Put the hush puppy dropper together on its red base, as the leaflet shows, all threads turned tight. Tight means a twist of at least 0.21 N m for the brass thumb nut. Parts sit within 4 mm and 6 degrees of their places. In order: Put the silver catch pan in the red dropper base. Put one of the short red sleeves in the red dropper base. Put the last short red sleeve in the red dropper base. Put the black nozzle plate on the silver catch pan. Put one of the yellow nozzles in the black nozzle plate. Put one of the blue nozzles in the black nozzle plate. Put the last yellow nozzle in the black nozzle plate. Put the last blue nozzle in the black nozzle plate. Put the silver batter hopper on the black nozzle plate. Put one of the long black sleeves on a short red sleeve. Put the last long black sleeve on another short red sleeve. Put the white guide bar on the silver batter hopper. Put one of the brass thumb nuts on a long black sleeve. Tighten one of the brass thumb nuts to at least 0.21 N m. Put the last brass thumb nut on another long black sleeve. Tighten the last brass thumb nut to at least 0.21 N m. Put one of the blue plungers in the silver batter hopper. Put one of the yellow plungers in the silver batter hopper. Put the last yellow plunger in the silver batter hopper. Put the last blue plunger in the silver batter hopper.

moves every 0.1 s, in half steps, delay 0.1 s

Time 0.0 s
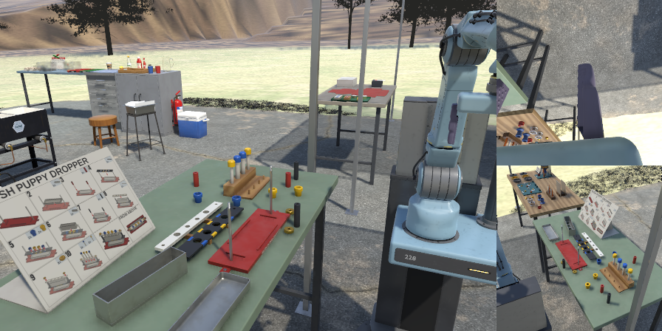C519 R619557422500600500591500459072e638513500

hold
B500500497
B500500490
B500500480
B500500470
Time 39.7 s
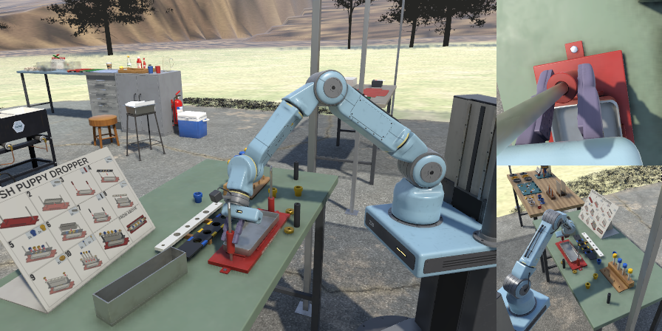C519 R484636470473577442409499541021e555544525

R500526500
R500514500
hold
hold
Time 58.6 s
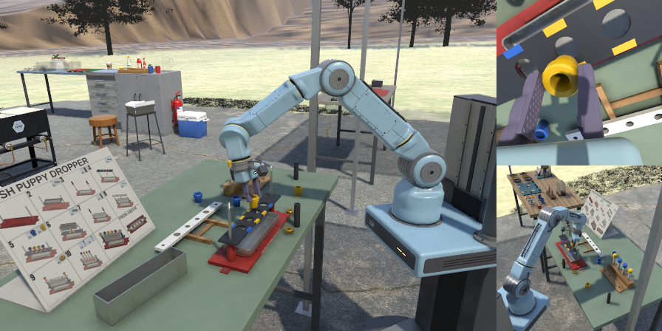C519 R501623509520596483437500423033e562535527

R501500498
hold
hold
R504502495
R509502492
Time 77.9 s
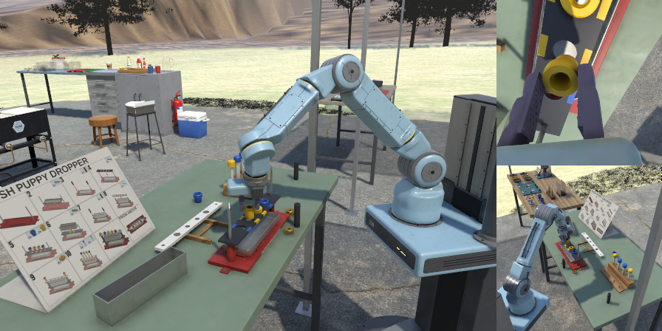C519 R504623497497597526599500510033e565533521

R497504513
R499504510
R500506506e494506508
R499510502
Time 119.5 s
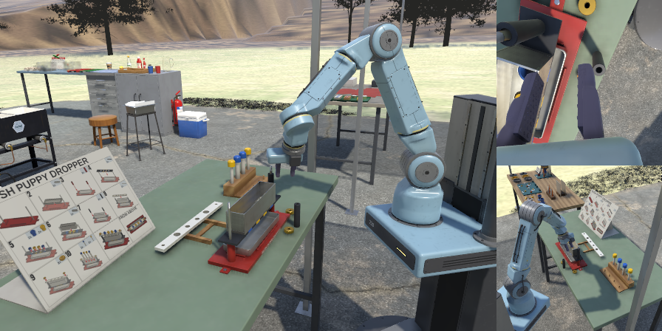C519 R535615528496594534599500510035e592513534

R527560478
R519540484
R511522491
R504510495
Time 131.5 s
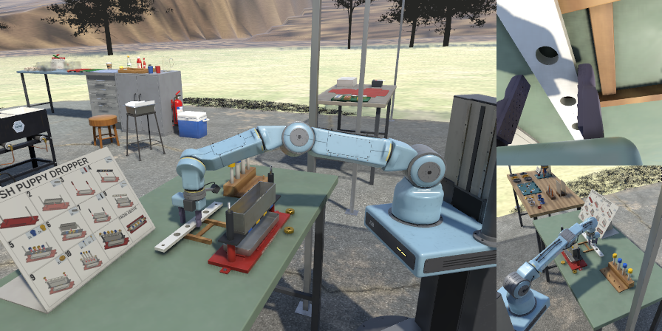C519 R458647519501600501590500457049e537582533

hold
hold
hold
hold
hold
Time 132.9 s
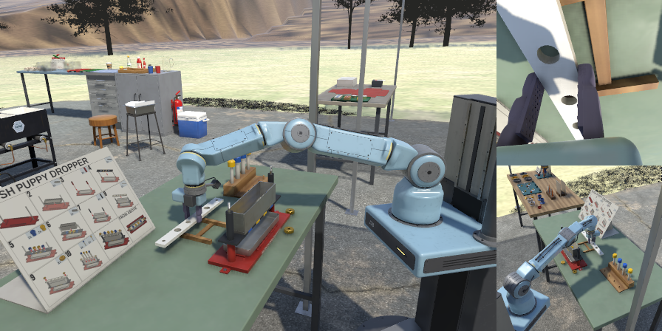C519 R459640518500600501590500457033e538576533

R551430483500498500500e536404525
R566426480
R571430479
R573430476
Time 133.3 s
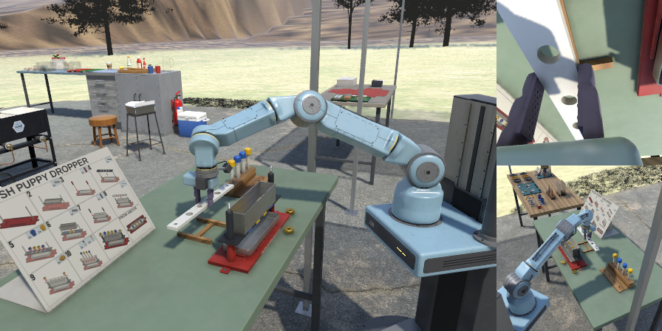C519 R473625514500600501591500458033e548554538

R576428475500498500500
R574430474
R573432476
R572438477498498499500
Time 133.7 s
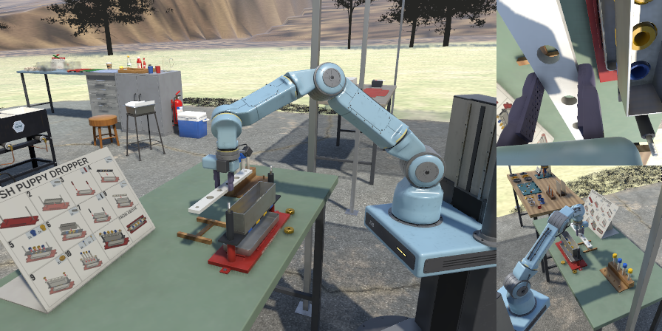C519 R489610509500600501591501458033e561536539

R569446477
R563466478
R555486481
R539498488
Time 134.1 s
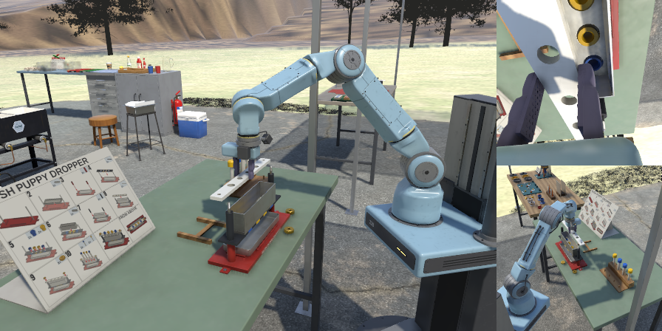C519 R503603504500600500591500459033e573526538

R524500494
R511502496500498500500
hold
hold
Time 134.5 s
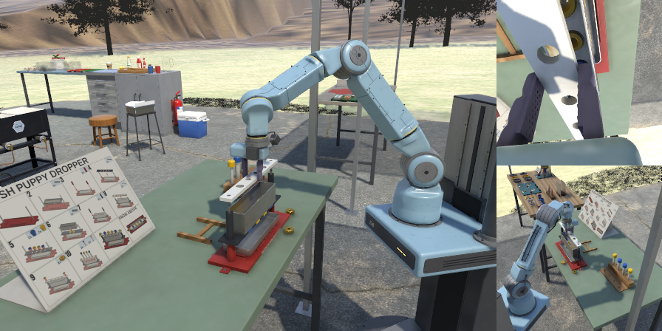C519 R507603504500600500592500460033e575524538

hold
R498502499
R498506499
R500508500503502500500
R501510498
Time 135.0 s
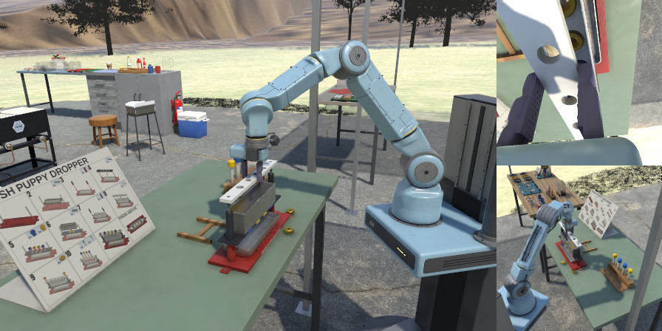C519 R506604504500600501591500459033e574524538

R501512498500500500500
R499512502
R499510502
R500512500
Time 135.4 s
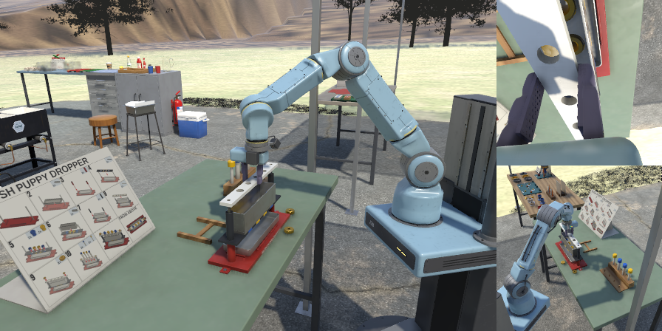C519 R506607503500600501591500459033e573525538

R500510500
R500510500
R501508498
R503506500
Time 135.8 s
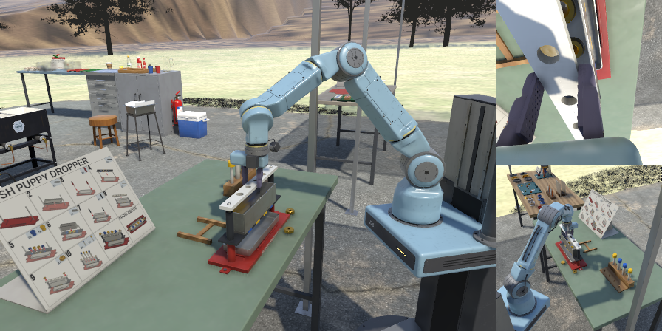C519 R506609503500600501591500459033e572526538

R502504501
R500502503
R497500503
hold
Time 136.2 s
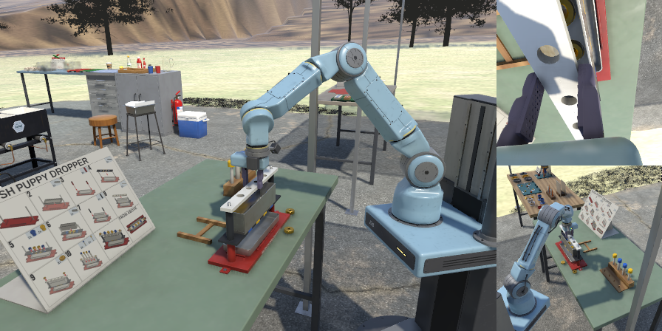C519 R507610504500600501591500459033e572526538

R497500497
R498502499
R500504500
R502506501
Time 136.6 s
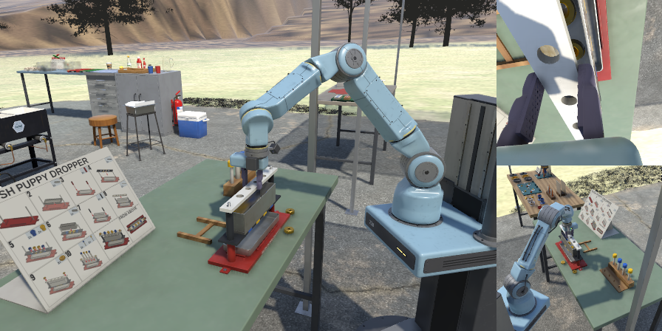C519 R506610503500600501591500459033e572526538

R500508500
R500508500
hold
hold
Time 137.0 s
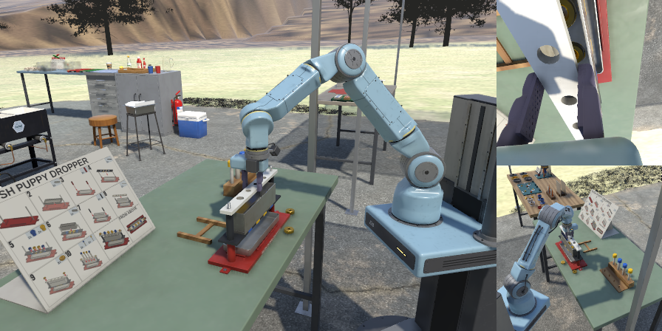C519 R506611503500600501591500459033e572526538

hold
R500502500500500500511
hold
hold
hold
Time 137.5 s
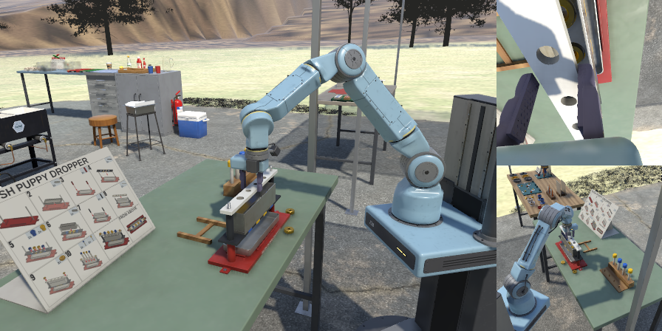C519 R506612503500600501591500459044e571527538

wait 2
R504490498
R505480497
R507468498500504500500
R504460501500506500500
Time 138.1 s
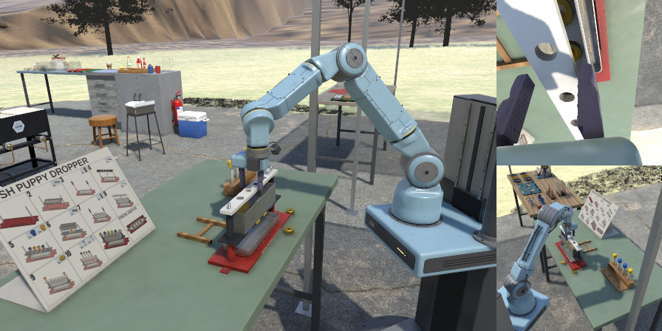C519 R507609503500600501591500459044e574525537

R507464501500512500500
R512476502500518500500
R516486503500524500500e516488503
R520494504500528500500
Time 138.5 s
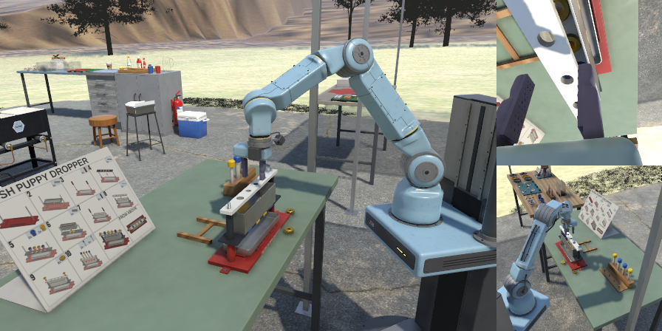C519 R509602503500600501586500449044e578522537

R520498504500534500500
R524500502500536500500
R523502504500536500500
R525502505500536500500
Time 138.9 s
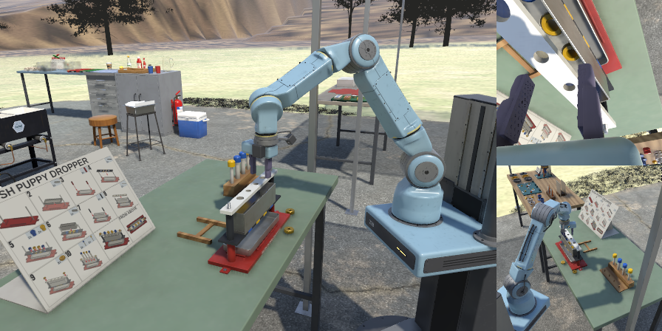C519 R514602504500600501570500429044e582519536

R523502504500536500500
R524502502500536500500
R524502502500536500500
R523504504500534500500
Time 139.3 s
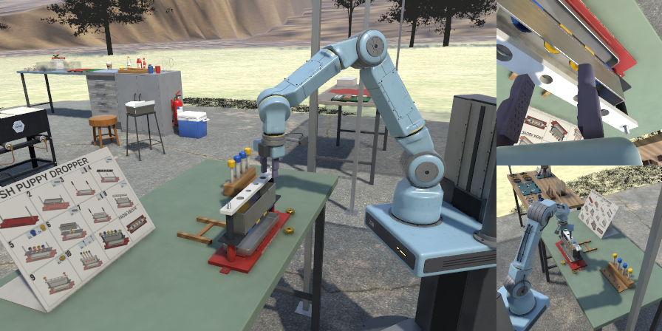C519 R520602505500600501547500412044e587516535

R525512505500534500500
R523524504500534500500
R521546502500532500500
R520566504500530500500
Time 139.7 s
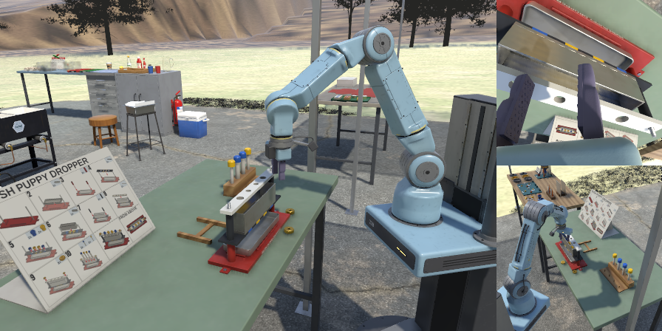C519 R525606506500600500523500403044e589515533

R519584503500530500500
R519596503500528500500
R519600503500528500500
R519594503500526500500
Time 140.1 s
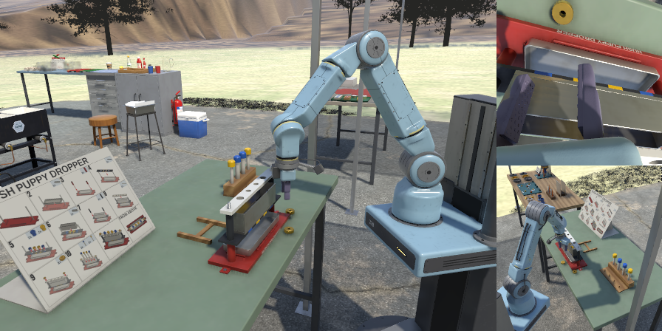C519 R529626507501600500501500400044e581519531

R514580502500522500500
R510562501500516500500e467524493
R509540502502510501500
R506524502502506501500
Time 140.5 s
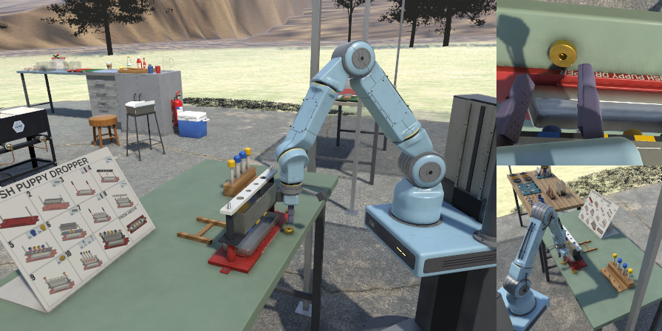C519 R531641507501600500487500401044e574524529

R503510500500504500500
hold
R500500500
hold
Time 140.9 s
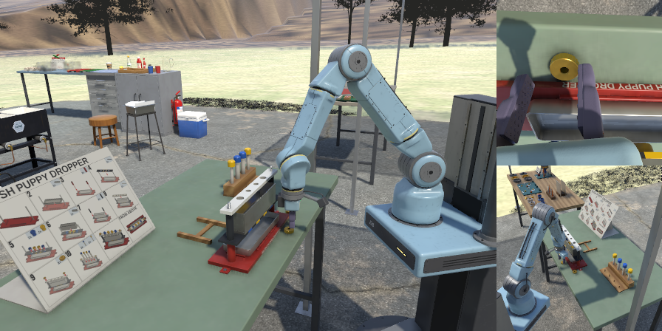C519 R532644507500600500483500401044e573525528

R499502502
R493506502
R489510501
R490512502
R490512502
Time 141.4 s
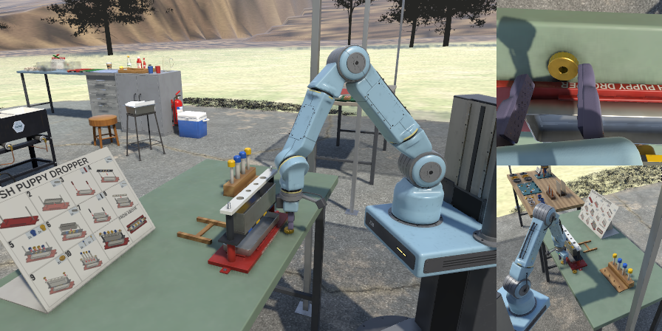C519 R531646507500600500484500401044e571527528

R494516500
R500520500
R500520503
R499516504
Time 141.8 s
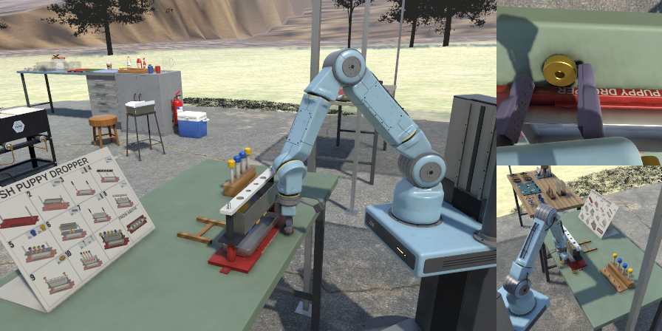C519 R530649508500600500484500401044e568530527

R500508503
hold
hold
hold
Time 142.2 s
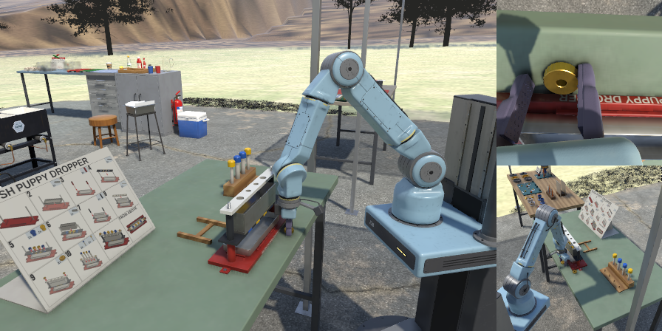C519 R530651508500600500484500401044e567530527

R500500500501500498474
hold
hold
hold
hold
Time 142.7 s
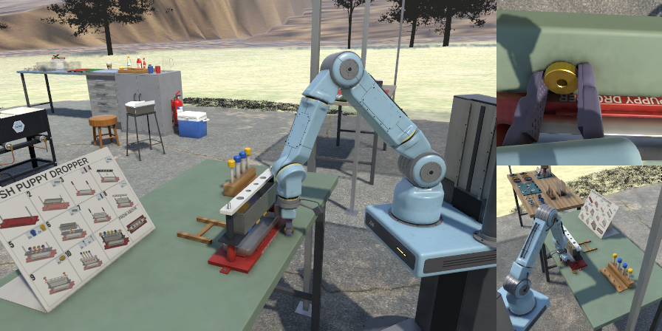C519 R530651508501600501484501401029e567530527

hold
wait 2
R500490500
R500478497
R498460493499498502500
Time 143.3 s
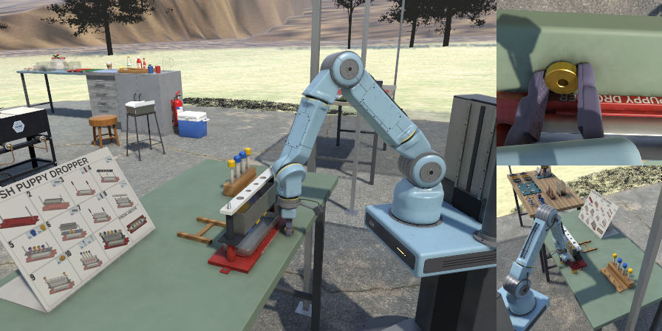C519 R530649508501600501484501401028e569529527

R495442488500496500500
R491424474500490500500
R485416456500484500500
R478416442500480500500
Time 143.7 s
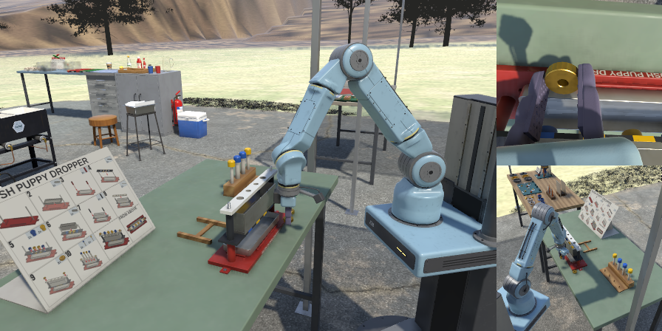C519 R528636504500600500489500401028e577522527

R470418433500476500500
R461426428498472499500
R451432427500470500500
R443434431500468500500
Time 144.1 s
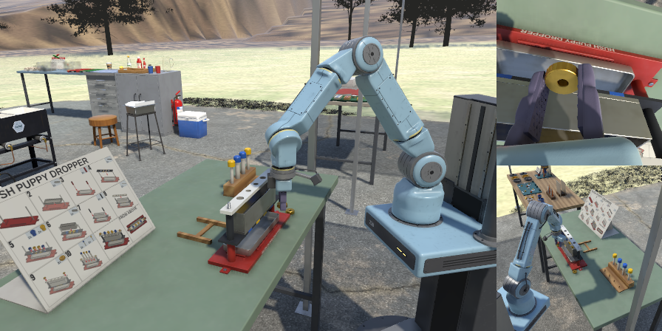C519 R521618489501600500508500400028e578522523

R441436437499468502500
R430438443499468502500
R423448448500466500500
R415464454500466500500
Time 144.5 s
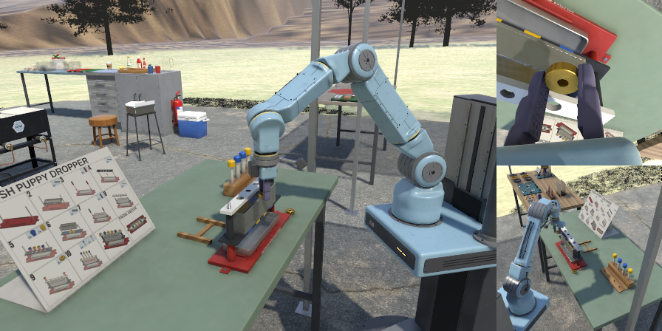C519 R507604475500600501533500405028e570529517

R416480463499468502500
R421496472499472502500
R432510481499478502500
R451514490500486500500
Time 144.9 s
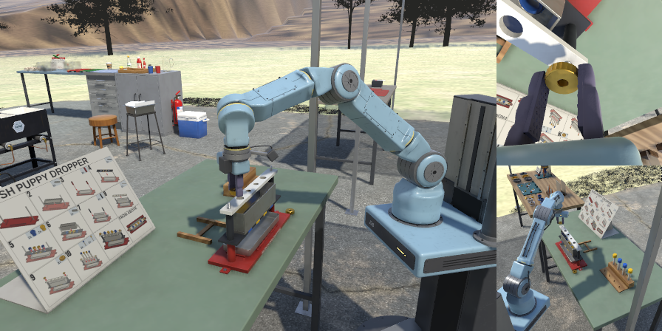C519 R490601468500600500553500415028e558544510

R470510495500492500500
hold
R497500500499498502500
hold
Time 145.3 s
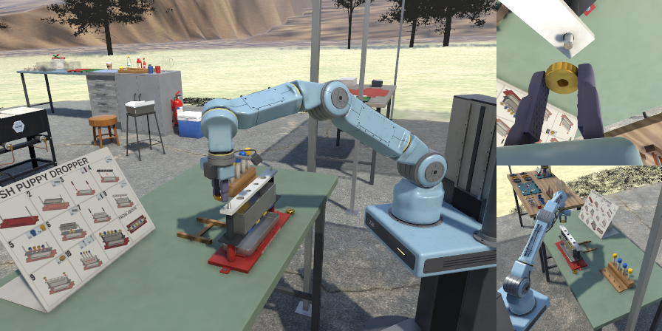C519 R484602467500600500558500418028e555549508

hold
R512500502501500498500
R525502505503500500500e513476516
R527502505
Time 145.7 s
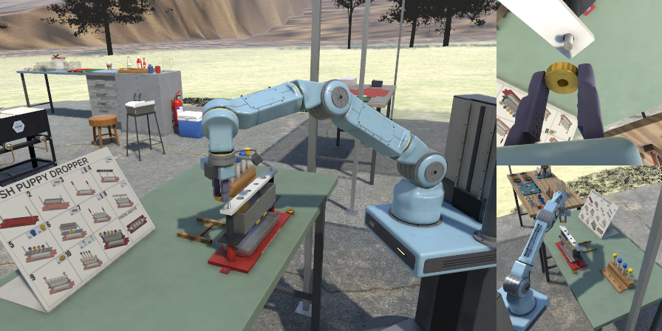C519 R485602467500600500558500419028e555548508

R520502504503500500500
R510508501501500498500
R504512501
R500514503
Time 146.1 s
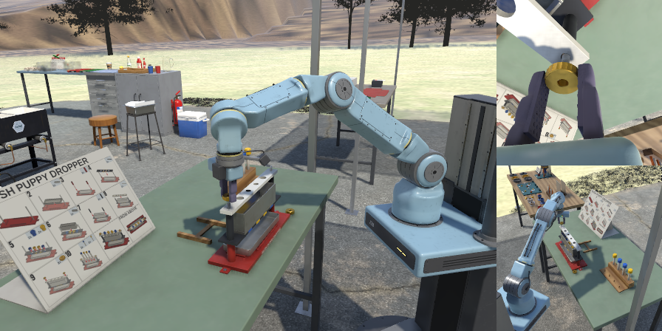C519 R490604468500600501558501419028e557544511

R500512500
hold
R500502500
hold
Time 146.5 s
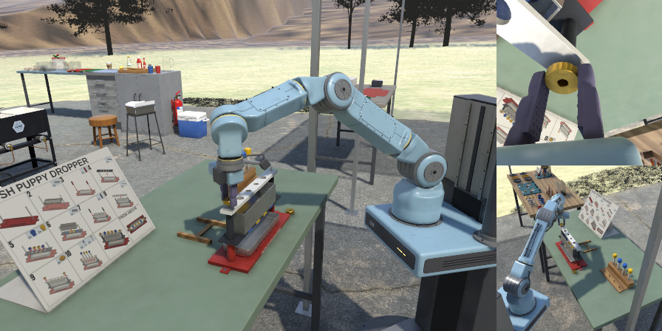C519 R490606468500600501558501419028e557544511

hold
R500508500
R498514499500506500500
R497510497500530500500
R494502495500558500500
